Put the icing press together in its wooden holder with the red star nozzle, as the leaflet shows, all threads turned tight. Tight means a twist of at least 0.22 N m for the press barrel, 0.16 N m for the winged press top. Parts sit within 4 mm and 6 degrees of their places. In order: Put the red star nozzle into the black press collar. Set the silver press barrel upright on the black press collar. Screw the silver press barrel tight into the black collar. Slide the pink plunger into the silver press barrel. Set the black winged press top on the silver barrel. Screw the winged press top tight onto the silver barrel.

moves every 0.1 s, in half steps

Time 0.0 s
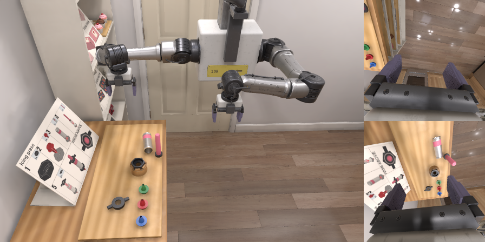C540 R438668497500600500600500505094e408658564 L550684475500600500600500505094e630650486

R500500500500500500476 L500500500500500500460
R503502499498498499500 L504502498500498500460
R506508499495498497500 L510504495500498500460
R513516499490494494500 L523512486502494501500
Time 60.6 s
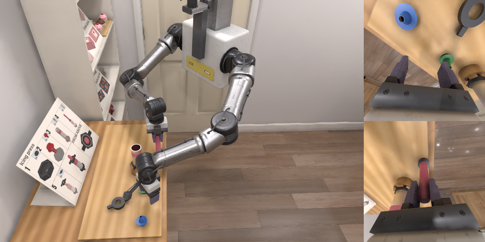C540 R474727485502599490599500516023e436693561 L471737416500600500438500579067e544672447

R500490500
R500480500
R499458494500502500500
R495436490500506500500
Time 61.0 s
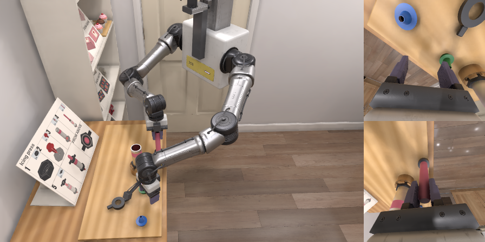C540 R474720485502599490599500515023e435691560 L471737416500600500438500579067e544672447

R489416479500508500500
R485410472500508500500e499436471
R477406465500508500500e496414469
R470410458500508500500e501416472
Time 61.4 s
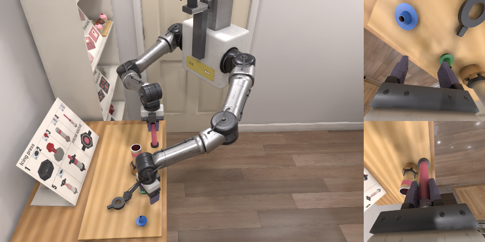C540 R470701478501599490600500509023e435678555 L471737416500600500438500579067e544672447

R461416452500508500500e511426471
R455424448500508500500
R448436447499508502500
R443454448499510502500
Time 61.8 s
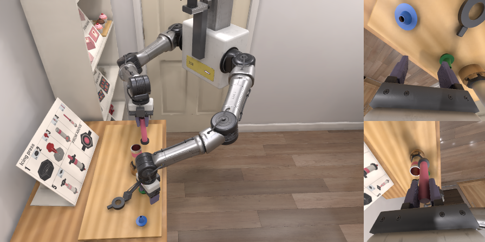C540 R460686468501600490600500503023e438664549 L471737416500600500438500579067e544672447

R448478455499510502500
R459498467499508502500
R477510481
R489512491500502500500
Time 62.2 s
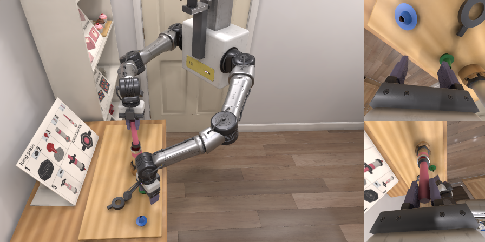C540 R453686462500599490600500498023e443659545 L471737416500600500438500579067e544672447

R497510498500502500500
hold
hold
hold
R498506499 L500500500500466500500
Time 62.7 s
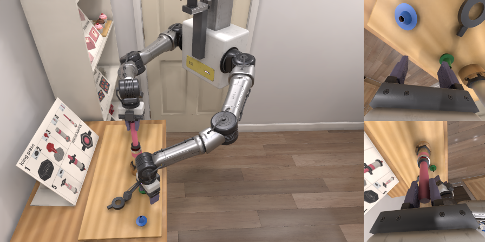C540 R453687461500599490600500497023e443659545 L471737416500600500438500579067e544672447

R498514499 L500500500502430501500
R499528497 L500500500502404501500
R501540498 L500500500500392500500e498498499
R500552500 L500500500500388500500
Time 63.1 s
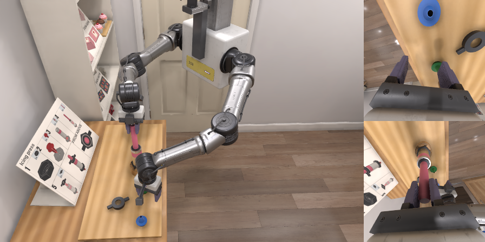C540 R453691461500599490600500497023e443663545 L471737416500600500407500537067e544672447

R500560500 L500500500500388500500
R500564500 L500500500500386500500
R500566500 L500500500500386500500e496500500
R500558500 L500500500500388500500
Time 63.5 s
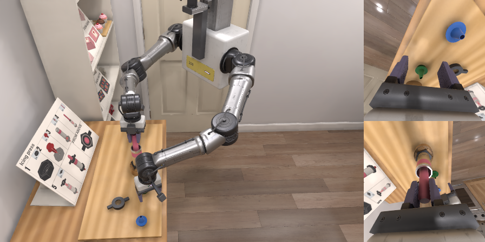C540 R453705461500600490600500497023e443670546 L471737416500600500415500448067e544673447

R500550500 L500500500500388500500
R500532500 L500502500500386500500e496502500
R500518500 L500500500500386500500
L498498499500386500500
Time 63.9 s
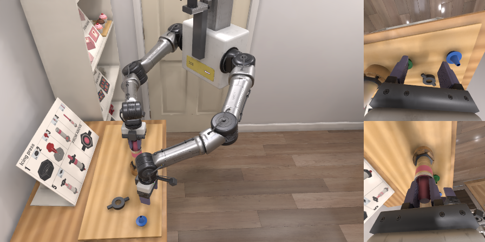C540 R453713461500599490600500497023e444674547 L471737416500600500481500402067e544673447

L500500500502386501500e498500499
L500500500502386501500
R500500500 L500498500500390500500
L500500500500400500500
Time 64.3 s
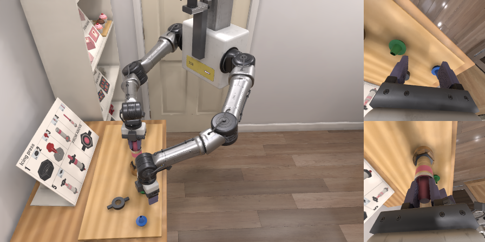C540 R453713461500599490600500497023e444674547 L471737416500600500559500419067e544673447

L500500500500414500500
L500500500500448500500e498496499
L500500500
L500500500500498500500
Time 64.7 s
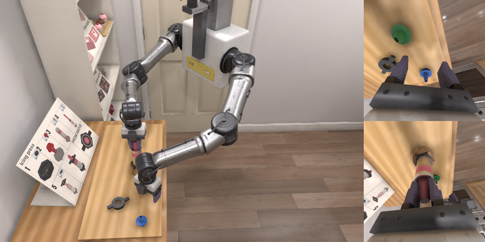C540 R453713461500599490600500497023e444674547 L470737416500600500586500449067e544673447

hold
R500500500500500500519
R500498500
hold
R500496500
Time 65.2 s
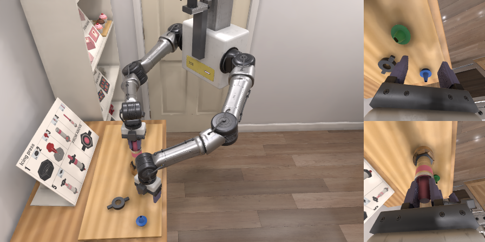C540 R452713461500599490600500497028e444674547 L471737416500600500586500449067e544673447

R500494500
R500492500
R500486500e496486500
R498466499
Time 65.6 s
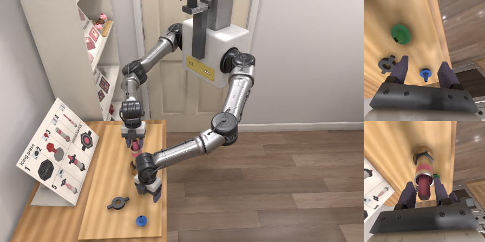C540 R453711461500600490600500497042e443673546 L471737416500600500586500449067e544673447

R494442499
R480426494
R464420489
R450422485
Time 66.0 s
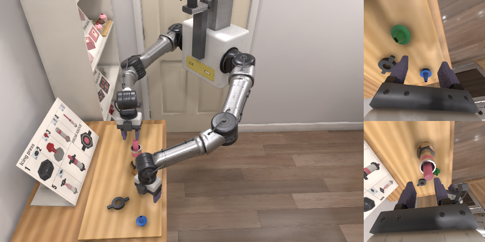C540 R448697460500599490600500497042e443664545 L471737416500600500586500449067e544673447

R446430485
R456450487
R470470491
R486488496
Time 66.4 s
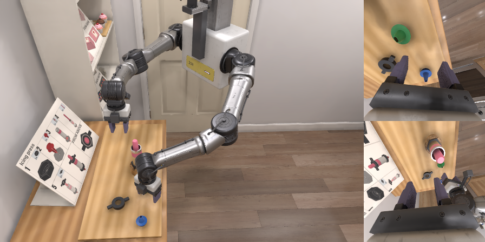C540 R440686457500600490600499497042e447654542 L470737416500600500586500449067e544673447

R497496498
hold
R500500500
B501499500
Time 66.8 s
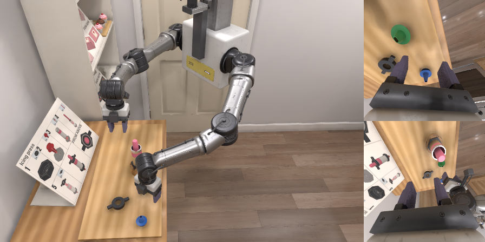C540 R439685457500599490600500497042e448654542 L471737416500600500586500449067e544673447

B507494496
B519485490
B531476485
B538471482
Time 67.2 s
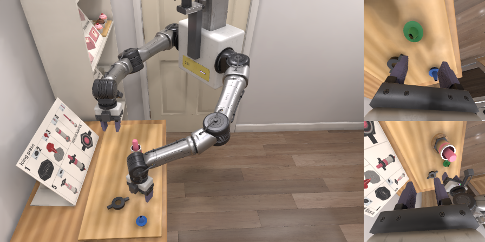C540 R428686459500599490600500495042e438654544 L459738417500600500585500447067e532673447

B538472482
B531478486
B517488493
hold
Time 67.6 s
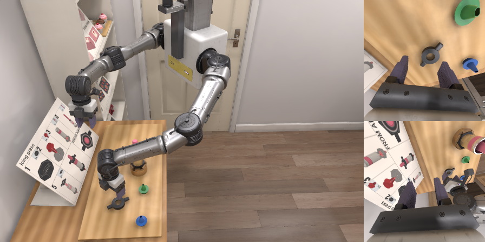C540 R404685463499599490600500491042e420654547 L433737419500600500582500443067e510673446

L512502500
hold
hold
hold
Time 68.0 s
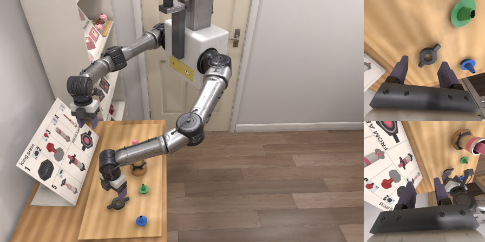C540 R407685462499599490600500491042e421654546 L436737419500600500583500444067e511673446

hold
hold
hold
hold
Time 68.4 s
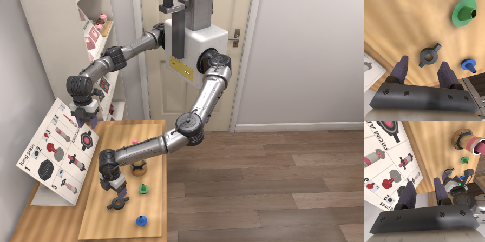C540 R406685463499599490600500491042e421654546 L436737419500600500582500443067e511673446

L500506496500498500500
L504514490500496500500
L505522484500494500500
L507524481500494500500
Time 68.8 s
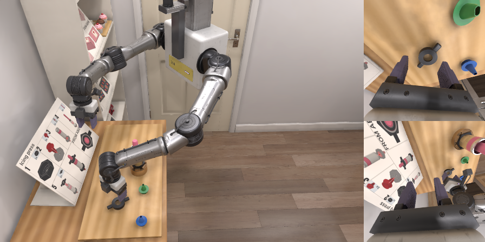C540 R406685463499599490600500491042e421654546 L436740417500600500584500446067e510674447

L506522483500494500500
L506518487500494500500
L503510492
hold
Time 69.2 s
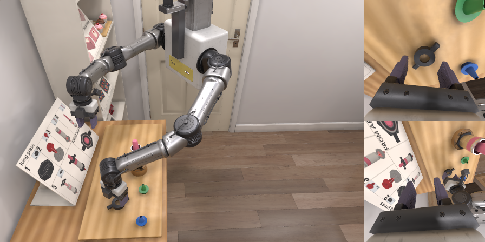C540 R406685463499599490600500491042e421654546 L437744414500600500586500449067e509677448

hold
hold
L500510500
L500522500
L499536502
